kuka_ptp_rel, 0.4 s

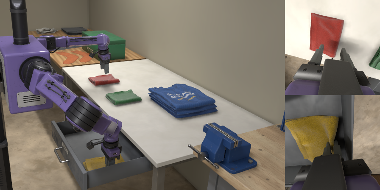R joints 72 80 66 125 -100 -66 71, 324 -303 720, 0 6 -100, 0 -100 -6, 12. L joints 76 55 106 63 -79 -101 39, 622 492 907, 14 17 -97, 2 -98 -17, 57. Torso joints 735. Base. Camera -145 -1397 1546, 46 81 -37, 88 -47 5

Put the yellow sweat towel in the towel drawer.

R: PTP_REL {A1 0.02, A2 0.00, A3 -0.15, A4 -0.13, A5 -0.18, A6 -0.36, A7 -0.80}
R: GRIP(7.0)
L: PTP_REL {A1 0.01, A2 0.02, A3 0.00, A4 0.06, A5 0.01, A6 -0.03, A7 0.05}
